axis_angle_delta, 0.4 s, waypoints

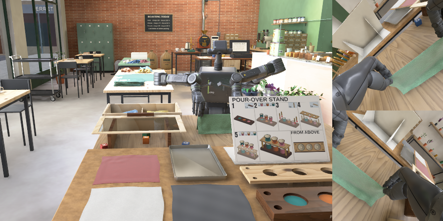R 614 -98 918, 4 2 -100, 95 31 5, 0, tips 14 39 125, 21 51 126, 3 50 126, -13 47 121, -28 48 110. L 570 103 919, 5 1 -100, -99 -10 -5, 0, tips 15 -36 125, 21 -52 126, 5 -51 126, -13 -47 122, -28 -49 109. Base. Camera 2303 -33 1391, -95 -16 -26, -16 99 0

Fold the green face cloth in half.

right position: 2.6 1.0 2.3; rotation: 0.14 -0.73 -0.67 2.7; thumb: 0.7 4.3 -2.5; index: -0.3 -2.7 -1.4; middle: 0.2 -1.3 -0.7; ring: 0.0 0.0 0.0; little: 0.0 0.0 0.0
left position: 3.1 1.3 2.4; rotation: 0.00 -0.78 -0.63 2.6; thumb: 0.7 -4.4 -2.5; index: -0.2 2.4 -1.3; middle: 0.0 1.5 -0.8; ring: 0.0 0.0 0.0; little: 0.0 -0.1 0.0
base: 0.0 0.0 0.0
